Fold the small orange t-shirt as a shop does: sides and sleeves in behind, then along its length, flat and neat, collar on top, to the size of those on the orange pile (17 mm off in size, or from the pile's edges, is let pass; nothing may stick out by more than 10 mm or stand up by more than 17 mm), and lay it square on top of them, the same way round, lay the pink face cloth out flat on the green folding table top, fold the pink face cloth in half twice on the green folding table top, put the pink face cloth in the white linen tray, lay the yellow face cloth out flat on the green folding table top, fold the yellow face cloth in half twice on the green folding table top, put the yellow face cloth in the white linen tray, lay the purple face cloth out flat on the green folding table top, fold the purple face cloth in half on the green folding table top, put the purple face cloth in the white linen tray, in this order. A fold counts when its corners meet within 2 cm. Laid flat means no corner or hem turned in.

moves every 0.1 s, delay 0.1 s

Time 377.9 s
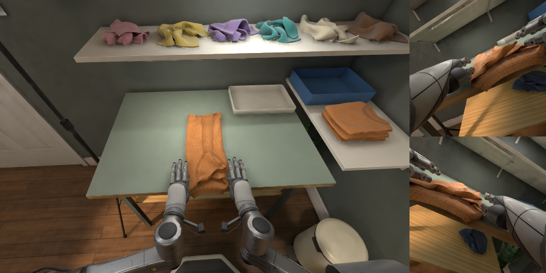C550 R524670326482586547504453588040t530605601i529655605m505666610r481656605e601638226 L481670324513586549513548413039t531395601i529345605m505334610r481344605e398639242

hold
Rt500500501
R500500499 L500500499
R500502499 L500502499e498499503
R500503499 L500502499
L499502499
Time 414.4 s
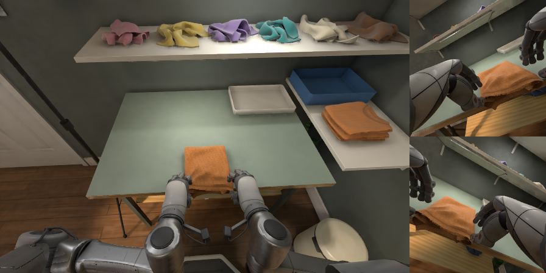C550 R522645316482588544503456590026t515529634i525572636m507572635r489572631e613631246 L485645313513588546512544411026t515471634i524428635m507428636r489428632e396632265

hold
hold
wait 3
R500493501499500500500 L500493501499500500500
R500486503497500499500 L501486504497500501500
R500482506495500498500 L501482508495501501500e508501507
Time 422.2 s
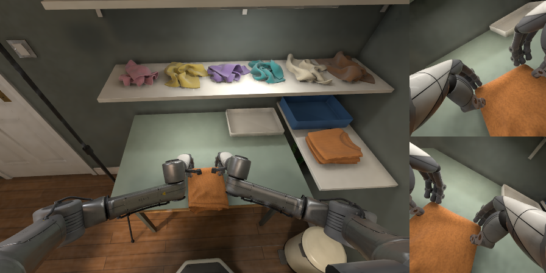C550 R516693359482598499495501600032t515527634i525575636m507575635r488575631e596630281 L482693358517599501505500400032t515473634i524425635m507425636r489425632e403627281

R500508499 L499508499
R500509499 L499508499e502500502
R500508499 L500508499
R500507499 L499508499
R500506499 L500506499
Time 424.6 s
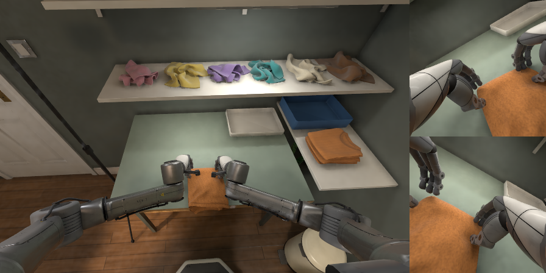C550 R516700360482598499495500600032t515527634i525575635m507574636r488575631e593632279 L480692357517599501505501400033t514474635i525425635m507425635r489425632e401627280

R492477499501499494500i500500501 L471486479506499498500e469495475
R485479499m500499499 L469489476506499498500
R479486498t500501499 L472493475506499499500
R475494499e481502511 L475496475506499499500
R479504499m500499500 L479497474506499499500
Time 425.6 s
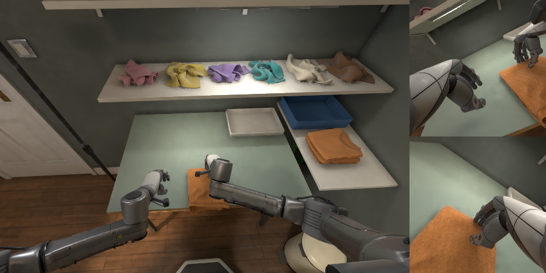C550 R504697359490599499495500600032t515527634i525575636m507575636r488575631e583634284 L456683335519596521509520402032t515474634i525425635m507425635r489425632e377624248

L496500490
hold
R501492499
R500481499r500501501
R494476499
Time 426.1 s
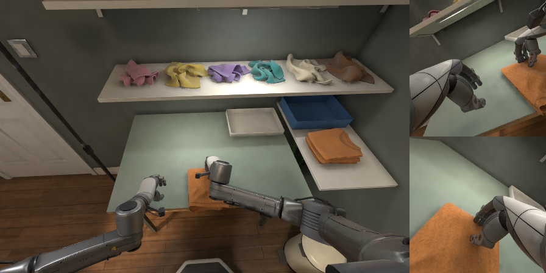C550 R504699359490599499495500600032t515527634i525575636m507575636r488575631e582634284 L453684329519595525510523403032t515474634i525425635m507425635r489425632e375623243

R487478499
R478486498e485499510
R472495498e478500510
R476504498
R484511498
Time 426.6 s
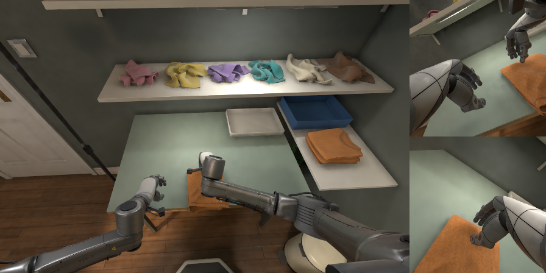C550 R495691359490599499495500600032t515527634i525575636m507575636r488576632e577633287 L453684329519595525510523403032t515474634i525425635m507425635r489425632e375623243

R492516498
R499519499
R501515499
R501509499
R501504499
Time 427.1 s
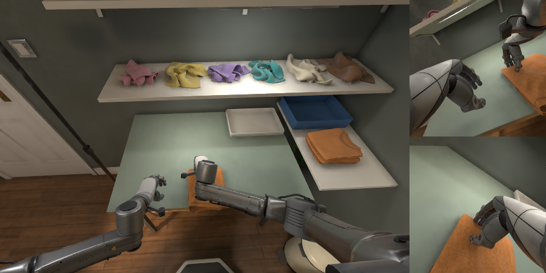C550 R490699359490599499495500600032t515527634i525575636m507575636r488576632e571635286 L453684329519595525510523403032t515474634i525425635m507425635r489425632e375623243

hold
R501492499
R501481499
R502477492e509497503
R503479482e512499497
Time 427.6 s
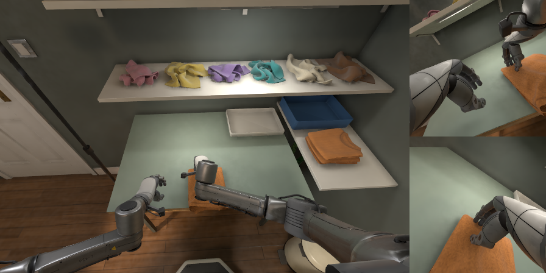C550 R490698358490599499495500600032t515527634i525575636m507574636r488576632e572635286 L453684329519595525510523403032t515474634i525425635m507425635r489425632e375623243

R505486472e512504488
R507494464e513507481
R507499461e512508478
R506501461e511508477
R505506470e507506481
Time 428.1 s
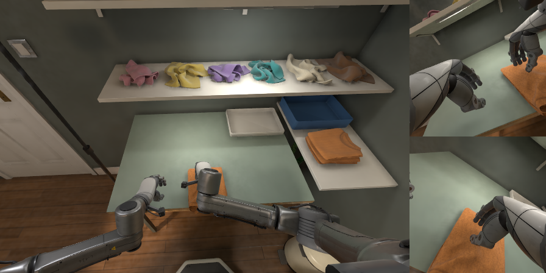C550 R492690343489599500495500600032t515527634i525575636m507575636r488576632e579638278 L453684329519595525510523403032t515474634i525425635m507425635r489425632e375623243

R503512481e503504487
R502516491e500503493
R501516497e498502497
R501512499e498501499
R500508499 L501499499
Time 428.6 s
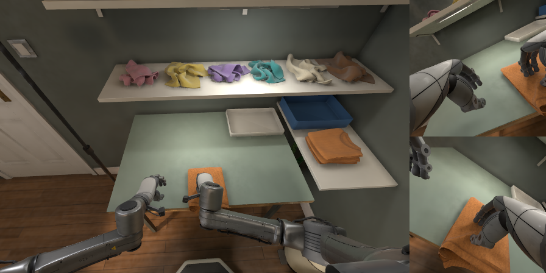C550 R494696335490599499495500600032t515527634i525575636m507575636r488576632e581640272 L453684330519595525510523403032t515474634i525425635m507425635r489425632e375623244

R501504498
hold
R501493499
R501485500
R506480503
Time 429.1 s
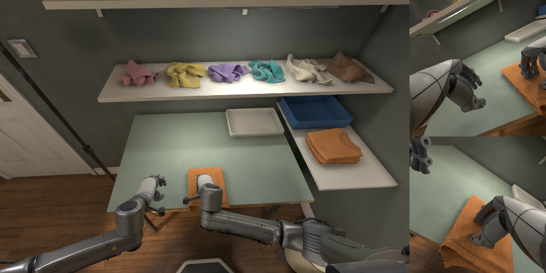C550 R494698334490599499495500600032t515527634i525575636m507575636r488576632e581640271 L453684330519595525510523403032t515474634i525425635m507425635r489425632e375623244

R513480507
R521487512e518491509
R526494515e521490508
R529498517e521490506
R529500516e521490505
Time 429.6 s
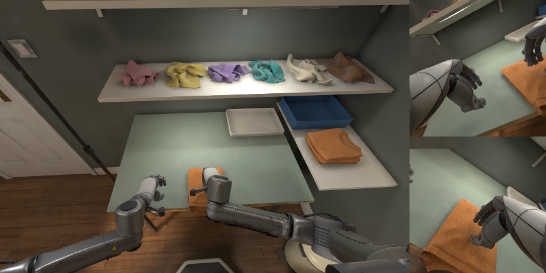C550 R500691339490599499495500600032t515527634i525575636m507575636r488576632e588637274 L453684330519595525510523403032t515474634i525425635m507425635r489425632e375623244

R522505512
R514511507
R507514502
R502514500
R500512499
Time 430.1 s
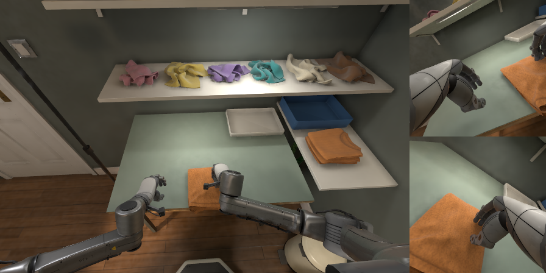C550 R512694345490599499495500600032t515527634i525575636m507575636r488576632e594634275 L453684329519595525510523403032t515474634i525425635m507425635r489425632e375623243

R500508499
R501504499
hold
R501493499
R501485499
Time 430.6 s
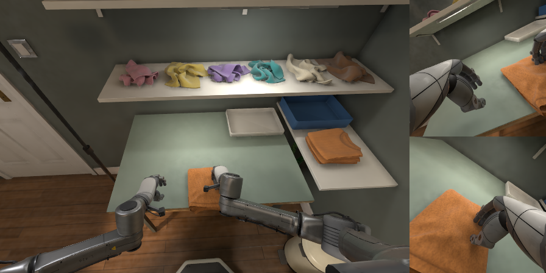C550 R512699345490599499495500600032t515527634i525575636m507575636r488576632e593635274 L453684329519595525510523403032t515474634i525425635m507425635r489425632e375623243

R501481494e507496502
R501481486e508497498
R502487478e508500491
R503495474e508502486
R503504477
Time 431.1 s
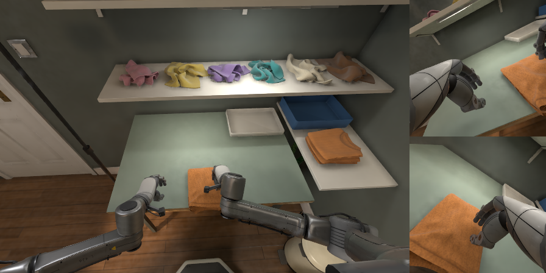C550 R512691340489599499495500600032t515527634i525575636m507575636r488576632e597634272 L453684329519595525510523403032t515474634i525425635m507425635r489425632e375623243

R502512484
R501515491
R500514497
R501511499
R501508499
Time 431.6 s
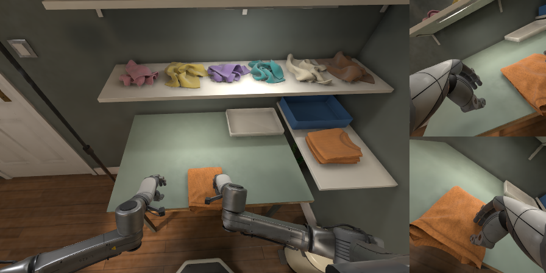C550 R513696333490599499495500600032t515527634i525575636m507575636r488576632e597636266 L453684330519595525510523403032t515474634i525425635m507425635r489425632e375623244

R501504499
hold
R500493499
R500485499
R501487499e503497505
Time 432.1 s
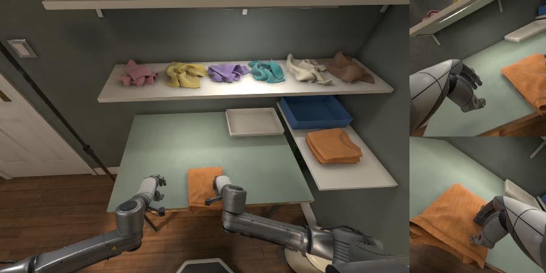C550 R513698333490599499495500600032t515527634i525575636m507575636r488576632e597636265 L453684330519595525510523403032t515474634i525425635m507425635r489425632e375623244

R501494499e502497505
hold
hold
R504487494
R509474488
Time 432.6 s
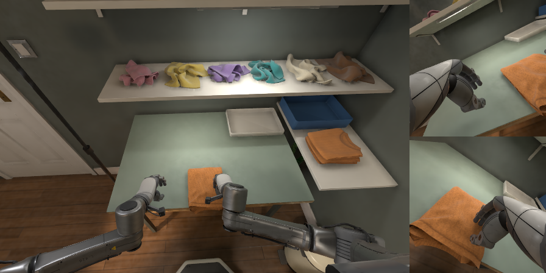C550 R513695333490599499495500600032t515527634i525575636m507575636r488576632e598636266 L453684330519595525510523403032t515474634i525425635m507425635r489425632e375623243

R512472483
R513476482e517493493
R509485488
hold
hold
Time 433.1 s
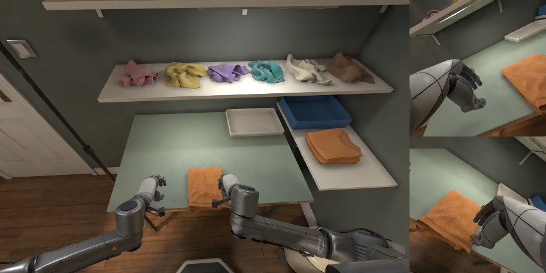C550 R518682326489599500495500600032t515527634i525575636m507575636r488576632e605633263 L453684330519595525510523403032t515474634i525425635m507425635r489425632e375623244

hold
R501499495503500501500t500498500i500502500m500502500r500501499 L506499494502500501500t500502500i500498500m500498500r500497500
R502499490507499501500t499495500i500505500m500505500r500505499 L512499488504500502500t499506500i500495500m500494500r500494500
R503500485510497502500t499492500i500508500m500508500r500508500 L518499482506501502500t499509500i499492500m500491500r500491499
R503501483512496503500t498490500i500510500m500510500r500510500 L521500480508501503500t498510500i499490500m500490500r500490499
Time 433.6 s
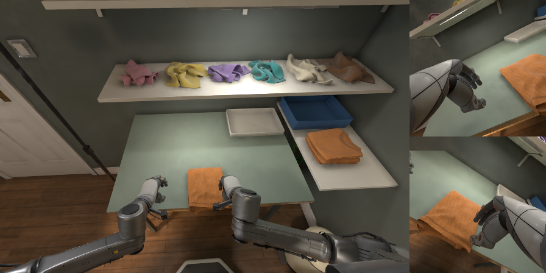C550 R519682324489599504494495600036t514525634i525577636m507577636r488578631e607633259 L455684327518595527509526404037t514476634i525422635m507423635r489422632e377625241

R502502484513496503500t498489500i500511500m500511500r500510500 L523502480508501504500t498511500i500489500m500490500r500489500e518515487
R502504485513496503500t498489500i500511500m500511500r500511500 L523502482508501504500t498511500i500489500m500489500r500489500e518514490
R502504486513496503500t498489500i500511500m500511500r500511500 L522502484509501504500t498510500i500490500m500490500r500490500e518513490
R501504487513497503500e507497478 L521503485509501505500
R501504488513497504500 L521503486508501505500
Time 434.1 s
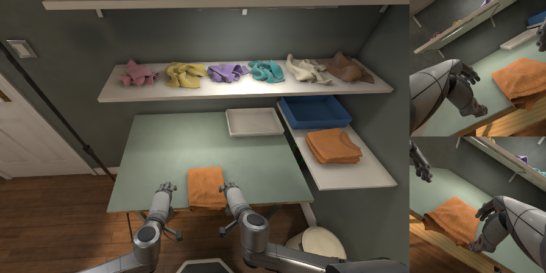C550 R519683317483595526488472595070t512508634i525594636m507594636r488595631e611632245 L467684319511590542505541409070t512492634i525406635m507406635r488405631e386633234

R501505489513496504500 L522503487509501505500
R500507491514496504500 L522505488510501506500
R500509492515496504500 L522507489511501507500
R498511492515495505500 L523510490512501508500
R497514492515494505500 L523513491512501508500
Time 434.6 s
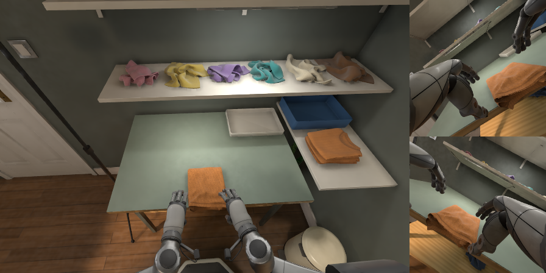C550 R519686313475584548484447584077t511504634i525597636m507598636r488598631e612632236 L478687313502582558498558418076t511496634i525403635m507403635r488402631e398640231

R497516494513494504500 L521516492510501507500e524510507
R498517496510495503500 L517517495508501506500
R498518499506497502500 L512518498505501504500
R498518502 L507518501
R498517503 L504517503
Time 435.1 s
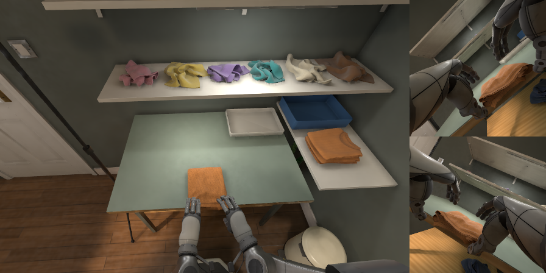C550 R517694311465570563482429568077t511504634i525597636m507598636r488598631e610633242 L488695310493570572489571430076t511496634i525403635m507403635r488402631e411645233

R499515504 L501515504
R500509503 L500509502
L499503500500500500500
hold
hold
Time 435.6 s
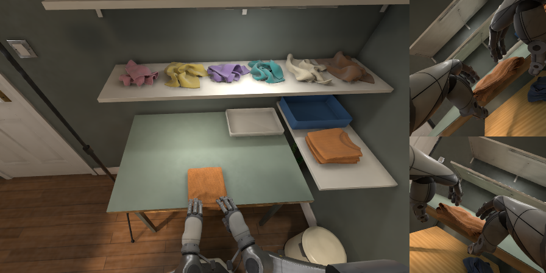C550 R517701313465570563482429568077t511504634i525597636m507598636r488598631e607635244 L489701312494570572489571430076t511496634i525403635m507403635r488402631e415646235

L500499499
hold
R499500500t499496500i500504500m500504500r500504500 L500500500t499504500i500496500m500496500r500496500
R498501503t499493500i500507500m500507500r500507500 L499501503t499507500i500493500m500492500r500493500
R497501506 L499501506
R496501509 L499501508
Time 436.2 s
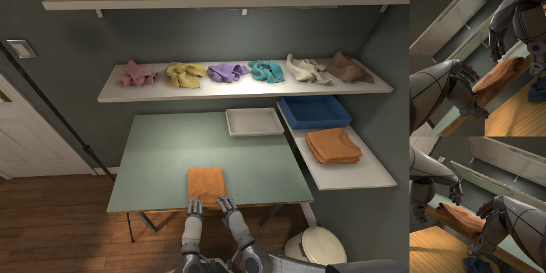C550 R517701314465570563482429569085t510500634i525602636m507602636r488602631e606635245 L489702313494570572489571430084t510500634i525399636m507399635r488398631e415646236

R496501510 L499501509
R496501510 L499501510
R496500510 L499501510
R496500511 L499500510
R496499511 L499499511
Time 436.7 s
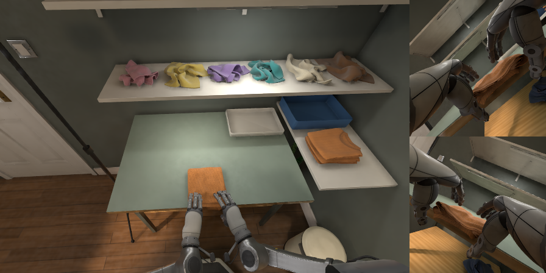C550 R515702319465570563482430569091t510497634i525604636m507604636r488605631e604636248 L489703318494570572489571430091t510503634i525396635m507395635r488395631e416646239

R496499512 L499499511
R497498510 L499498509
R498497506 L500497506
R499493502 L500494502
R499488500 L499489500
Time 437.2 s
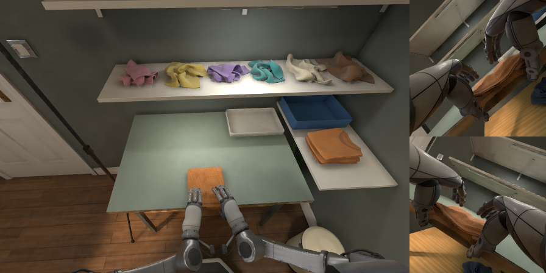C550 R513702325465570562482430569091t510497634i525604636m507604636r488605631e602637252 L489702323494570572489571430091t510503634i525396635m507395635r488395631e417645242

R499486499 L499486500
R500487499 L500486500
R500488500 L499488500
R500489500 L499489500
R499491499 L500491500
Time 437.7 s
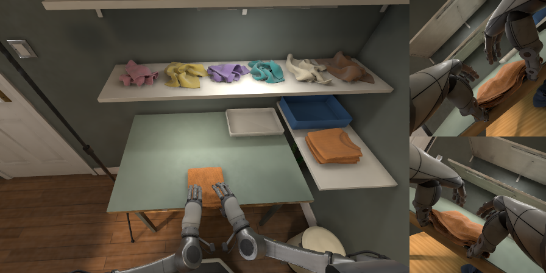C550 R513695326465570562482430569091t510497634i525604636m507604636r488605631e605635250 L489696324494570571489571430091t510503634i525396635m507395635r488395631e414645241

R499494499 L500493500
R500496500
L499498499
hold
L500499499
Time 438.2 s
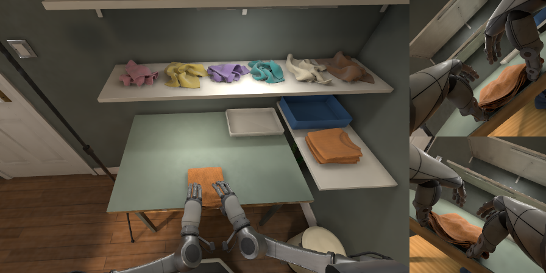C550 R513693326465570562482430569091t510497634i525604636m507604636r488605631e606635250 L489693324494570571489571430091t510503634i525396635m507395635r488395631e413645241

hold
R500499500t500502500i500498500m500497500r500496500 L500499500t500498500i500503500m500503500r500504500
R500499501t501504500i500496500m500496500r500495500 L499500501t501496500i500505500m500505500r500505500e499499506
R501499504m500496500r500495500 L499500503r500505500
R502499506t501504500i500497500m500496500r500496500 L499500505t501497500i500504500m500505500r500503500
R503499506t501504500i500497500r500498500 L499500505t501497500i500502500
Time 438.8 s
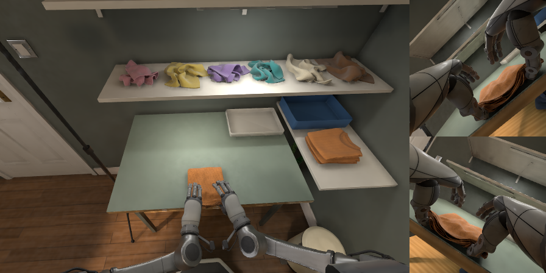C550 R514693327465570563482430569084t510501634i525601636m507601636r488600631e606635251 L489693325494570572489571430083t510499634i525400635m507399635r488400631e413644243

R503499506t500504500i500499500m500499500r500496500 L499500504i500502500m500501500r500504500
R503500506t500500499i500501500m500499500r500499500 L499500504t500492500i500505500m500502500r500506500
R503500506t500501500i500501500 L499500504t500499500i501500500m499500500r500499500
R503500506t500506500i500497500m500498499r500497500 L499500503i500499500r500497500
R502500504t500500501i500498500m500499500r500501500 L500500502m500499500
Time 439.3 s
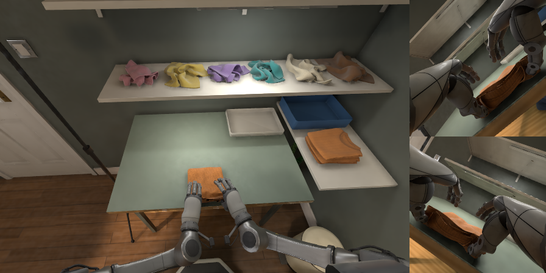C550 R516693331465570563482430569078t511504634i525599636m507598636r488597631e607634253 L488694328494570572489571430074t511494634i525404635m506403635r489404631e413644244

R501500501t500499500 Li500499500
Rt499497500m500501500
Rt500498500 L499499499
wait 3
Rt500500499
Rt500498499i500503499m500502500r500503500 Lt500501500i500499500m500499500r500499500
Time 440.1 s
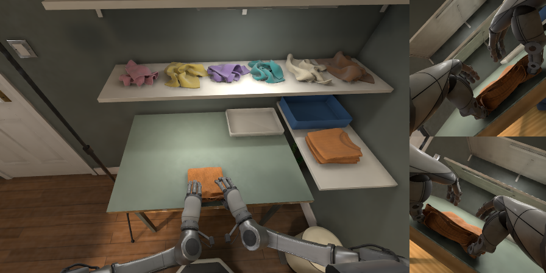C550 R516693332465570563482430569078t511504634i525597636m507598635r488598631e607633254 L488694329494570572489571430076t511495634i525403635m507402635r488402631e414644245

R498499497t499495499i500504499m500504500r500505500 L500499497t499504500i500495500m500496500r500496500
R497498494t499495500i500504500 L500498495i500496500r500496500
R496499489 L500498492
R495500486t500500501 L500499489
R496501485t500502500 L500501487
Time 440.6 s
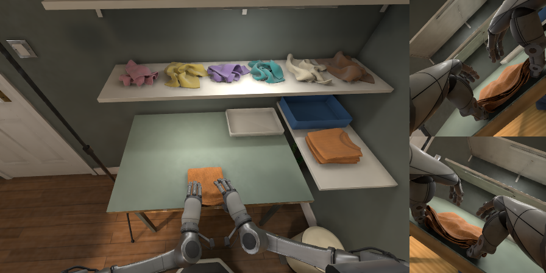C550 R515693329465570562482430569087t510498633i525602635m507601635r488602631e607634252 L489693327494570571489571430084t510499634i525399636m507399635r488398631e413644243

R498503484 L500504486
R499505484t500501500 L500506485
R501507485 L499507485
R503504484 L499504485
R504500484 L499499484
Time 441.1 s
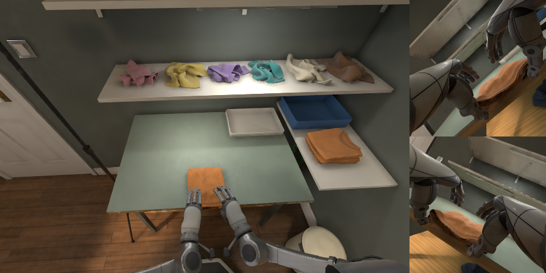C550 R515696321465570563482429568086t510500634i525602636m507602635r488603631e607635248 L488696319494569572489571430085t510499634i525399636m507398635r488398631e413645239

R504495486 L499495485
R503492489 L499493489
R503490492 L499490493
R502488495 L498488495
R502486497 L498486496
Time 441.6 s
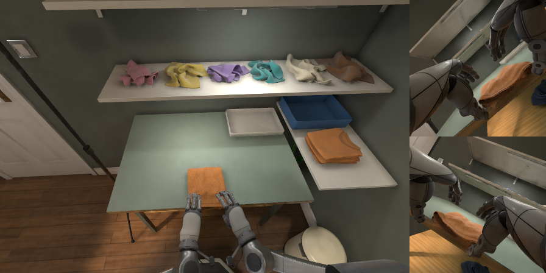C550 R517692315465570562482430569086t510500634i525602636m507602635r488603631e610633243 L488692313494570571489571430085t510499634i525399636m507398635r488398631e411645235

R501485497 L499485497
R500487498 L499487498
R500490498 L499490499
R500494499 L500494499
hold
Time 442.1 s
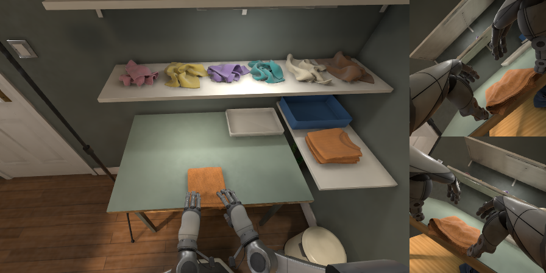C550 R517686314465570562482430569085t510500634i525602636m507602635r488603631e613631241 L488686313494570571489571430085t510499634i525399636m507398635r488398631e409644233

L500499499
R499499499
Rt500499500i500501500m500501500r500501500 L499499499t500502500i500498500m500498500r500498500
R499498502498501500500t500497500i500502500m500503500r500503500 L499498502498500498500t500503500i500497500m500497500r500497500e496499505
R499496506496502500500i500502500 L498496506495501496500e494498506
R499494511493503499500e498501500 L497494511492501495500
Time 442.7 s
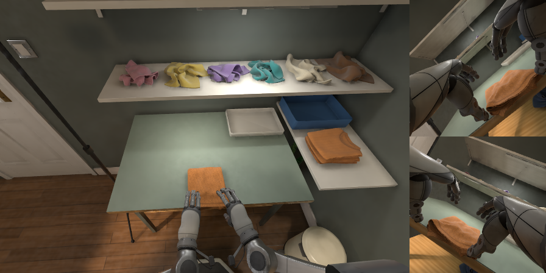C550 R517685315466571561483431570089t510498634i525604636m507603635r488604631e613631241 L488685313495571570490569429089t510502634i525396636m507396635r488396631e408644234

R499493514490504499500 L496492515490501493500
R500493516489505499500 L496492517489501493500
R500493517489505499500 L496493517488501493500
R499494517489504499500 L497493518488501493500
R499494517489504499500 L497494518489501494500
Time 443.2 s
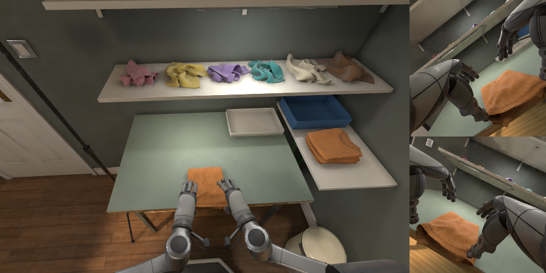C550 R517683323471583548487447584091t510497634i525604636m507604635r488605631e611633240 L487683322506584553496554416090t510502634i525396636m507396635r488395631e404642237

R499495518489504499500 L497495518489500494500e495496517
R499496518489503498500 L496496518488500495500e495496520
R499497519489502498500 L496496519488501495500
R499498519489501498500e499496532 L497497519489501496500
R499497520488501498500e500493537 L497497520489500496500
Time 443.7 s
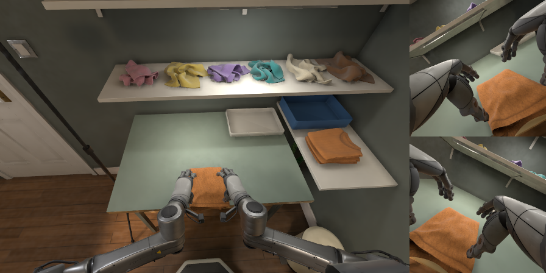C550 R517681333475592530491466594091t510497634i525604636m507604635r488605631e609633250 L485681332516593533499533406090t510502634i525396636m507396635r488395631e401640245

R500498521487501498500e499490540 L497498522487500497500
R499499524485500498500 L497499524485500498500
R498500526484499497500 L497500526484501499500
R498501527483499497500 L497501527483501499500
R498501528483500497500 L497501528483500500500e503482545
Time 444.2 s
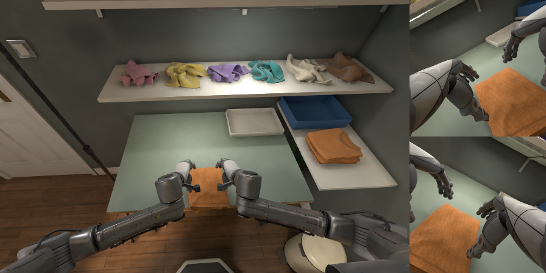C550 R517682345478598504490494599091t510497634i525604636m507604635r488605631e608628272 L484682344521598506499506400090t510502634i525396636m507396635r488395631e400635262

R499501527483500498500 L497502527483500501500e505481545
R499502525484499498500 L497502525484500501500e508482540
R499504522486499498500 L498503521486500501500e510484534
R499505518488500498500 L499505518488500501500
R499506512492500498500 L498506513492500500500
